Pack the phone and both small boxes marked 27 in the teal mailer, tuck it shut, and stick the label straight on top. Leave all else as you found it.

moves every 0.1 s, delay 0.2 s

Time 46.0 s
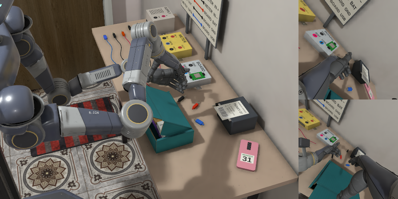C542 R513723522485599494592516536096t516488623i521606624m504606625r487607622l472605602e489695441 L534751543570515431437470429000t560406584i522445614m505445621r489447615l459405604e408755537

R480519504500499499500e498510500 L493504486l501507502
R480520502501499498500e497515500 L493501490l501507501
R479523498502499496500e498517493 L493500493l501506501
R479525493503500493500 L493500494l502505500
R481527492503500491500 Ll502506500
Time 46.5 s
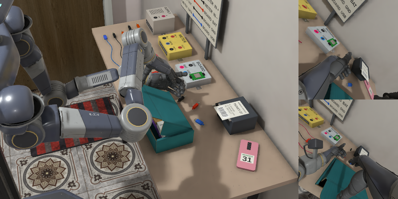C542 R505732524487599495592514536096t516488623i521606624m504606625r487607622l472605602e488700441 L532753538571515431437470428000t560406584i522445614m505445621r489447615l461415607e404756534

R482529493504500489500 Ll502506500
R485530494505500488500t500499500 Ll502506500
R487530494505500488500e494518489 Ll502506500
R488528495505500487500 Ll502506500
R488525495505500486500 Li500499500l501506500
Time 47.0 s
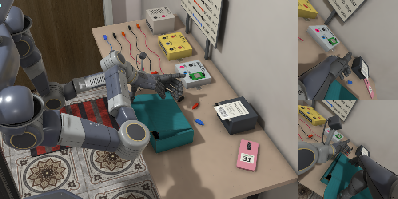C542 R496747521505600502593495537096t515489623i521606624m504606625r487607622l472605602e486711434 L530753536571515431437469428000t560406584i522445614m505445621r489447615l464424607e403757533

R489522495506500485500t500498499 Lm500499500l501505500
R490519496506500485500 Li500499501l501504499
R489516495505500486500e495510500 Lr499500501l501504499
R487515494504500488500t501501500 Lm500499501r499499501l501503499
R490513495503500490500m500494501 Ll501504499
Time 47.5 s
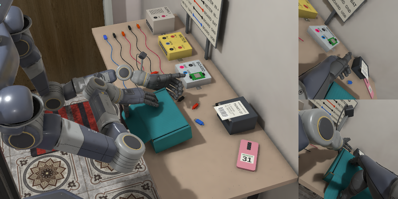C542 R491759519531594513588466534096t514487622i521606624m504608625r487607622l472605602e482720430 L530753536571515431437470428000t560406584i522445614m505444621r489447615l466432607e403757533

R495511498502500492500t501501500m500493501 Li500499500r500499500
R504509501501500495500t501501500i500497501m500491502 Lm500499500l501503499
R511506504m500490502 Ll501503499
R514500505500501500500t502502501i500496501m501490502 Lr500499500
R515494504m501492502 Ll500503499
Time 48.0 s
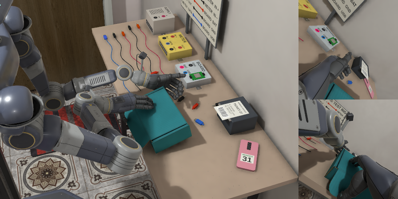C542 R488762518548586519580449532096t514489623i521608623m504611624r487607622l472605602e480723431 L530753536571515431437470428000t560406584i522444615m505443622r488446616l467437605e403757534

R514485504499500500500t503504502i501501500m500497501e507488500 Li501499500m500499500
R512476503499500501500t502503501i501505499m500503500e508484501
R512471503499501501500t501504500m500505499e507485501 Lm500499501l501502500
R515471504499501502500i500503499e507485501 Lr500499501
R520478507499500504500e507485500
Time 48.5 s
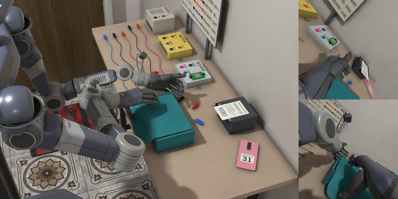C542 R494756520546587519581451533096t517488623i521603625m504602626r487607622l472605602e483719431 L530754536571515431437470428000t560406584i523443615m505442622r488445616l468440604e403757534

R525486509498500505500
R528493510498500504500t499499500
R527499510499500504500t498496500
R524502509 Li500499501
R517502507500500500500t499497500e501496504
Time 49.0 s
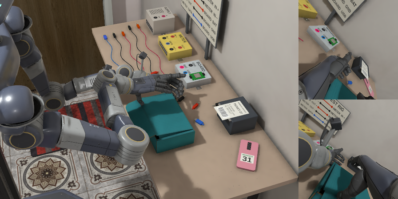C542 R504747524540590516584457533096t517492623i521606624m504606625r487607622l472605602e486712432 L530753536571515431437470428000t560406584i523442615m505441623r488445617l469441604e403757533

R502499500e501497501 Lm500499500
R485497494e500500498
R471494488e499503497
R463490485e499503497
R460481484e500499502
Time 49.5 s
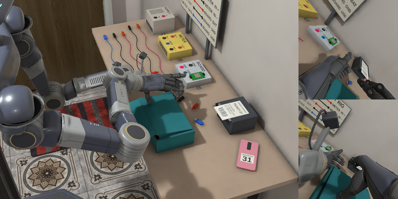C542 R511747526537592515585460534096t515488623i521606624m504606625r487607622l472605602e486711432 L530753536571515431437469428000t560406584i523442616m505440623r488444617l469441604e403757533

R465471486e502493505
R482462493499500502500e504486507
R501460500498500504500e505481507
R516469506498500504500e505483504
R522481508e503488502
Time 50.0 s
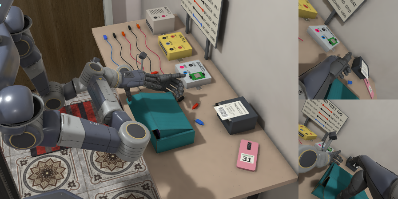C542 R494735520537592515585460533096t515488623i521606624m504606625r487607622l472605602e487708433 L530753536571515431437470428000t560406584i523442616m505440623r488444617l469441604e403757533

R514491505500500501500
hold
hold
hold
hold
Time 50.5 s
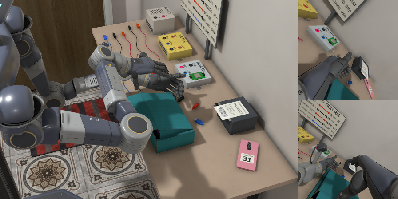C542 R501725523533594513587465534096t515488623i521606624m504606625r487607622l472605602e488703434 L530754536571515431437469428000t560406584i523442616m505440623r488444617l469442604e403757533

hold
hold
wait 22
R498510499498500505500
R498521499495501511500
R498528498494501515500
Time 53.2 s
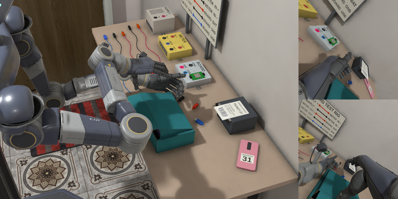C542 R501726522532594513587465534096t515488623i521606624m504606625r487607622l472605602e488703434 L530753536571515431437469428000t560406584i523442616m505440623r488444617l469442604e403757533

R497531498494501516500e497510500
R497532498495501515500
R496529497495501512500
R493524496499501501500
R491520496504500490500
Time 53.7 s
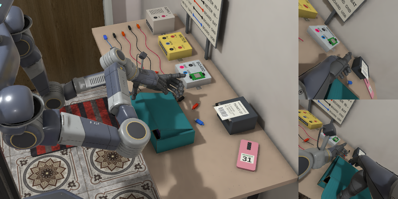C542 R499743521505600502594494535096t515488623i521606624m504606625r487607622l472605602e487709435 L530753536571515431437469428000t560406584i523442616m505440623r488444617l469442604e403757533

R489524496505500487500e495515491
R488530495505500487500e494516492
R488528495505500486500
R489521496506500484500t500499500
R488514496505500486500
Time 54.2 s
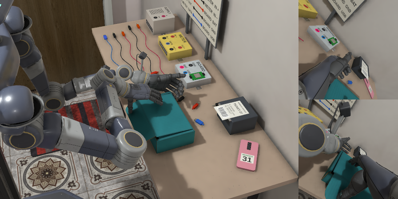C542 R494757519522597508591476534096t515488623i521606624m504606625r487607622l472605602e484717432 L530754536571515431437469428000t560406584i523442616m505440623r488444617l469442604e403757533

R486511495504500488500
R489509495504500490500
R494507497503500491500
R503503500502500494500
R510499503501500497500e503495501
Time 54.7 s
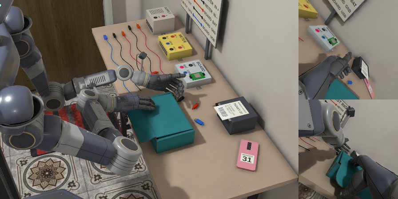C542 R489763518544588517583453531096t515487623i521606624m504608625r487607622l472605602e480724431 L530753536571515431437469428000t560406584i523442616m505440623r488444617l469442604e403757533

R513494504m499499500e505492501
R513492504t500502501 Ll499502499
R509494503t501504502 Lm500501500
R505496501t501507502 Li500501500
Rt501508503
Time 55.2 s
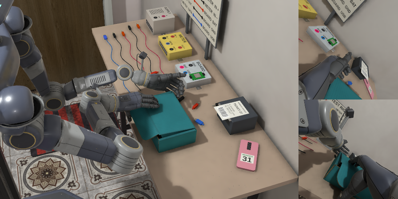C542 R494762520548586518580449530096t514482621i521606624m504606625r487607622l472605602e481722432 L531753537571515431437470428000t560406584i523442616m505440623r488444617l469438605e403757534

Rt501508503
Rt501508503
Rt502510503m501499501
hold
Rt502510503
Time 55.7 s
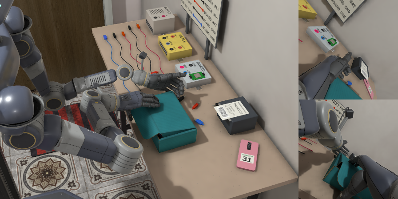C542 R494761520548586518580449530096t514484622i521607624m503607625r487607622l472605602e481722432 L531753537571515431437471428000t560406584i523443616m505441623r488444617l469437605e403757534

Rm500498501
hold
R503498500i499499500m500497500
R506488501
R510477503499501502500i499498500
R513472504499501503500i500500501e508485501
R515471505499500503500m500501500e509482501
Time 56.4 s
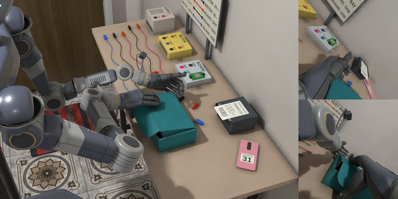C542 R495758520548586518581449530096t515488623i521605624m504605625r487607622l472605602e481721431 L531753537571515431437471428000t560406584i523443616m505441623r488444617l469437605e403757534

R521476507499500504500e507484501
R527484509498501505500t501507502e506486501
R530492510498501505500m500501500
R529498510498500504500t501505501 L498501498499499501500
R526501509499500502500
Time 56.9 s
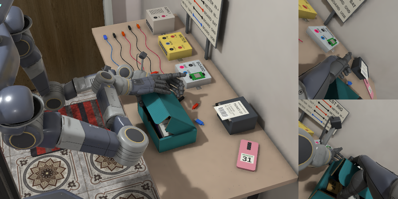C542 R505747524541590515584456531096t515491624i521604625m504606625r487607622l472605602e485714432 L530753537571515431437471428000t560406584i523443616m505441623r488444617l469438605e403757534

R520501507t501501500
R505500501
R488497495t501499499e501499498
R472494490e500501497
R462490486e500501497
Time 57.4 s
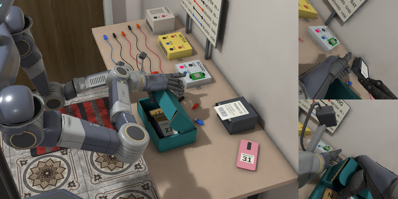C542 R514747527538591514586460532096t516493624i521604625m504606625r487607622l472605602e486712433 L530753537572514432437470428000t560406584i523443616m505441623r488444617l469440604e403757533

R459482484e500499500 Li500499500
R463472486500500501500t499497500e501496504
R479463493499500502500t499496500i501502499e504487507 Lm500499500l500501500
R498460499498500503500t499496500e506481507
R514468505499500504500e505482504
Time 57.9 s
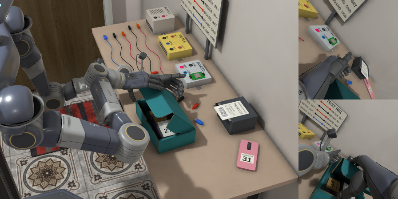C542 R496737520537592514586460532096t516490623i521604625m504606625r487607622l472605602e486711433 L530754536571515432437469428000t560406584i523442616m505441623r488444617l468442604e403757533

R521480508499500503500i500503499
R515490505
hold
hold
hold
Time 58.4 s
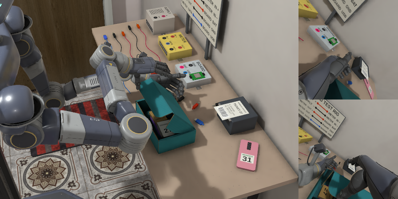C542 R503725523533594512588465533096t515488623i521604625m504606625r487607622l472605602e488704435 L530754536572515432438469428000t560406584i523442616m505440623r488444617l468443604e403757533

hold
hold
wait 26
R508495502500499500500
R516493505501498499500
R516499504501498497500
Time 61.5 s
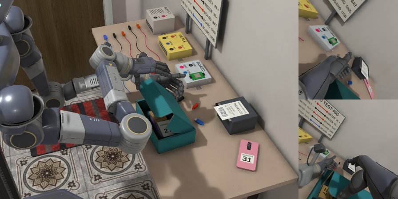C542 R502725523534593512587464533096t515488623i521605625m504606625r487607622l472605602e488704435 L530754536572515432438469428000t560406584i523442616m505440623r488444617l468443604e403757533

R513507503501498497500
R509513503502499497500
R507516502502500496500e499506496
R504517501
R501519500t500503501
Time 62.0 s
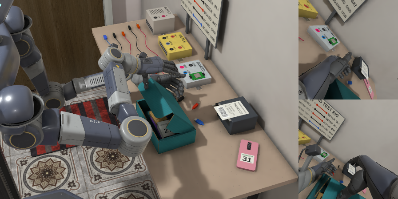C542 R510727525537592515585460535096t515486622i521605625m504606625r487607622l472605602e488705433 L530753536572515432438469428000t560406584i523442616m505440623r488444617l468443604e403757533

R498520499t500505502
R496520498t500506502 Ll500501499
R495520497t500508503
R496520497t500509503
R495521497t500510504e497508496
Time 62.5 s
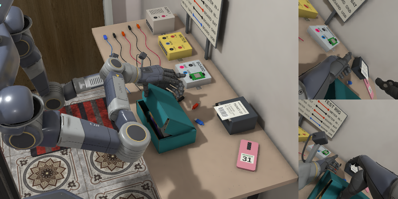C542 R510737525538591516584459534096t515483621i521605625m504606625r487607622l472605602e487710432 L530753536572515432437470428000t560406584i523442616m505440623r488444617l468442604e403757533

R494522497t500510504
R494520497t500511504
R494517496t501510503
R491509495499500502500t501510503
R487502493498500505500
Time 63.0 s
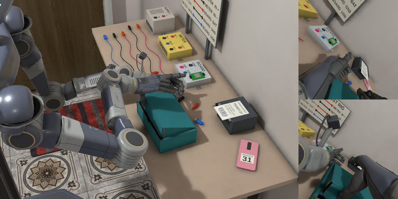C542 R507748524538591516584459534096t514486622i521605625m504606625r487607622l472605602e485715430 L530753536572514432437470428000t560406584i523442616m505440623r488444617l469440604e403757533

R484496488497500508500e502497496
R482493482495500511500t500499500e503495492
R480492475494500514500t500494498e502497488
R478494471494500516500t500493498e501498485
R481502477494500515500e499502489
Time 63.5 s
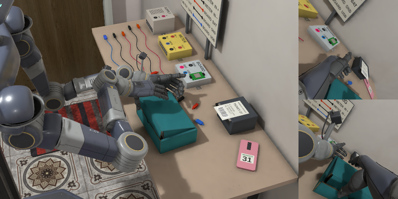C542 R499749518527596511589471536095t515495625i521605625m504606625r487607622l472605602e484716428 L530754536571515432437469428000t560406584i523442616m505440623r488444617l469442603e403757533

R485510486494500513500t500497499 Lr500499500
R490515493495500510500
R494517496497500508500 Ll500501500
R496517497498500506500
R497514498498500504500m500497501
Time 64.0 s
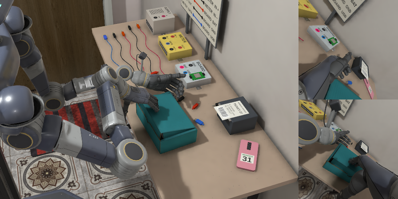C542 R490752508502600501592498538096t515488623i521605624m504608625r487607622l472605602e484718423 L530754536571515432438469428000t560406584i523442616m505440623r488444617l468443603e403757533

R498508499
R499503500499500501500m500496501
L499500500
Rm500495501
hold
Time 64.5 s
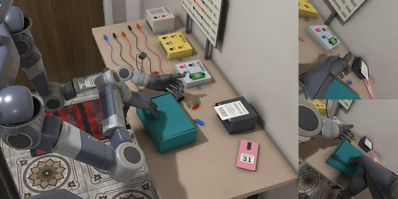C542 R489757507497600498592504538096t515488623i521605625m504609625r487607622l472605602e482720422 L530753536572515432438469428000t560406584i523442616m505440623r488444617l468443603e403757533

R498503499m500495501
hold
hold
Rm500494502
hold
hold
Rm500493502
hold
hold
Rm500492502
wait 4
Rm499492502
Rm499491502
hold
Rm500491502
hold
Rm500491502
hold
hold
hold
R507492496502499499500t500510502i500495501m500490501r500495500l500496502e502495492 L504491508502502500500
R518482492505498495500t500517501i500488501m500486500r500488500l500491505e503492482 L507484516505504500500
R534482489508497490500t500516501i500489500m500491499r500488500e499495469 L506486514509507499500
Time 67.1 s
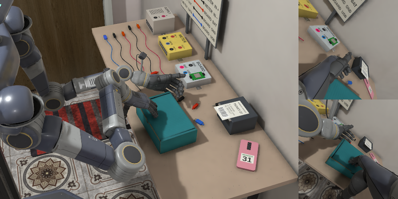C542 R489757508497600499592503538096t515488623i521605625m504607625r487607622l472605602e482720422 L530754536572515432438469428000t560406584i523442616m505440623r488444617l468443603e403757533

R543490487510495488500t500512500i500493499m500490499r500488500l500494503e493500461 L502492506512510499500
R548495487511495487500t500512500i500492499m500488500r500488500l501491503e489503460 L500495502514511498500
R549497489511495486500t500514500i500488500m500488500r500488500l501489503e487506466 L499497500514511499500
R549497492510497485500t500513500i500488500m500488500r500488500l500490502e487508475 L498497499514511499500
R548497495509498484500t500504500i500488500m500489500r500488500l500487500e488510485 L498498500514512499500
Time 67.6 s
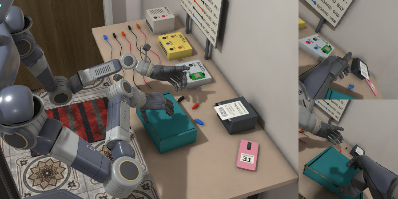C542 R509751503515598514588481543066t515508624i521591625m504588625r487590622l472594608e481718406 L532749541561527426427483434000t560406584i523442616m505440623r488444617l468443603e409754540

R545496499509500483500t500502500i500495500m500495500r500495500l500490500e490513495 L499498500514512499500
R542495503508503483500t500501500i500495500m500496500r500495500l500497500e491517505 L499497499514511499500
R537494507506506483500t500503500i500497500l500498500e493520516 L498497499514511499500
R533494510505507483500t500505499i500495499m500497499e494521524 L498497499514511499500
R530494513505509483500t500501500i500498500m500499500e495519530 L497496500514511500500
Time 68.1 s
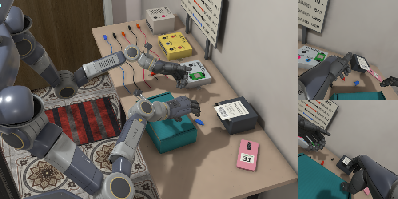C542 R536749501542586529577449539042t515518625i521576626m504574625r487576622l472577609e475724399 L532749541545546424414500449000t560406584i523442616m505440623r488444617l468443603e414751545

R527496514504510484500e498515534 L497495500514511500500
R523500514503509487500m500501500e500509533 L497495499514511499500
R519503512503507491500 L496495499514510499500
R511501507502504495500 L495494500514510499500
L494494499514511500500
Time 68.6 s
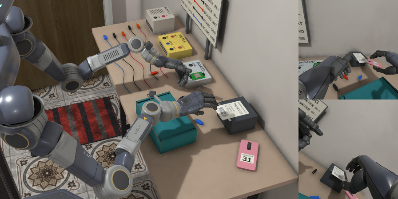C542 R554746508569568526564427524037t515521624i521573625m504572625r487574622l472576609e473732414 L530748541530566431405512470000t560406584i523442616m505440623r488444617l468443603e419746551

R499498500500500499500 L493493499514511500500
L492493499514511499500
L491492499514511499500
L490492499514511500500
L487492499513511500500
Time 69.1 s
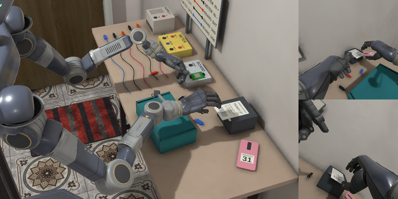C542 R557747510572564524561424521037t515520625i521573625m504573625r487574622l472576609e473733418 L527745541518582446402518494000t560406584i523442616m505440623r488444617l468443603e423742556

L485491499513512500500
L483491498514512499500
L482491498514511499500
L483492498511509500500
L487494498508507500500
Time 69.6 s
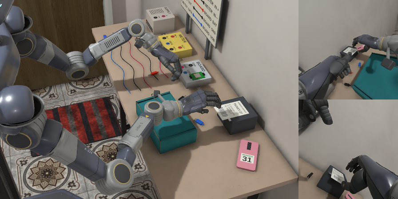C542 R557747510572564525561424521037t515520625i521573625m504573625r487574622l472576609e473733418 L519741542510594467404517521000t560406584i523442616m505440623r488444617l468443603e424739560

L492497499505504500500
hold
hold
hold
hold
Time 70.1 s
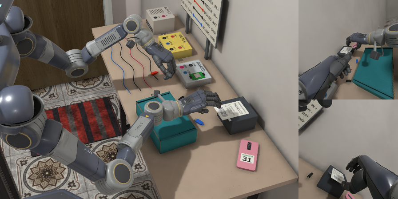C542 R557747510572564525561424521037t515520625i521573625m504573625r487574622l472576609e473733418 L514739542507598479407514533000t560406584i523442616m505440623r488444617l468443603e424738562

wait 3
R499499499 Lt502501500i500498501
Lt509515511i500489507m500494502r500498501
Lt506548531i500472511m500482504r499487504l501494502
Lt478581540i499464508m499467504r500478506l501478506
Lt450589529i498468501m499465501r500459505l501463503
Lt450564512i498482498m499475500r501469502l503463498
Lt467533498m499485498l504477495
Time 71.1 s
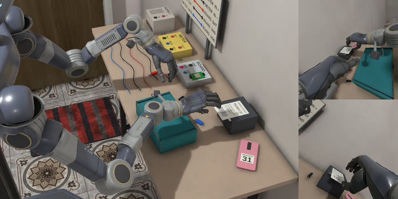C542 R557747510572564525561424521037t515520625i521573625m504573625r487574622l472576609e473733418 L514739542507598479407514533013t567447612i523416627m505423627r487432621l469436606e424738562

Lt491513497i500496499m500492498r500487497l503490496
Lt495505498i500496499l501494497
Li500497499
Lm500499500
hold
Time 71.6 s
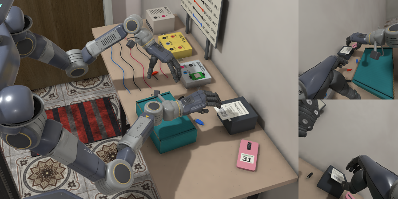C542 R557747510572564525561424521037t515520625i521573625m504573625r487574622l472576609e473733418 L514739542507598479407514533096t518512623i521396625m504394625r488395622l472399604e424738562

hold
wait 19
R504509501t500502500i500498500m500499500r500498500l500499500 Lt500496501i500503501m500502500r500503500l500501501
R510518503t500504499l500498500 Lt500484502i500514501m500510500r500511500l500507504
R513519503t500508499i500496499m500498500r500498500 Lt500483501i500516501m500512500r500513500l501508504
R512515504t500502500i500499500m500500501l500498500 Lt500486501i500512500m500512500r500513500l501508504
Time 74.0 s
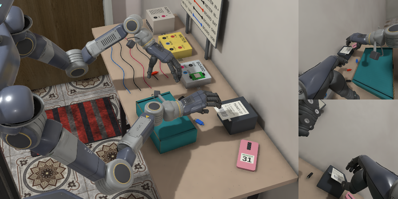C542 R558748510572564525561424521037t515521625i521572625m504573625r487573622l472576609e473733419 L514739542507598479407514533096t515512623i521395624m504394625r488394621l472396602e424738562

R511511503t500504500i500497500m500499500l500499500 L499499499t500489500i500510500m500512500r500513500l501509504
R510507503t500497500i500501500 Li500505500m500512500r500506500l500508503
R510505503t500497500i500501500 Li500505500m500505500r500505500l500509502
R510504503 Lm500505500r500503500
R506502501 Lt500497500i500502500m499500500
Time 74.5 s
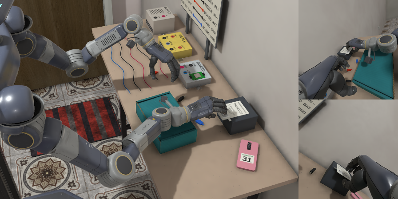C542 R565757512572565525561424521029t515526624i521569625m504571625r487572622l472573609e474732425 L514739542507598479407514533062t515491625i521415626m504412625r488413621l473409609e424738562

Lt501500500m500502500
Lt500497500i500503500m500501500
Rt500503500i500496500m500496500r500495500l500496500 Lt500501500i500501500
Rt500504500l500495500 Li500499500
Ri500495500m500496500r500495500l500495500 Lt500502500i500499500
Rt500503500i500495500m500495500r500495500l500495500
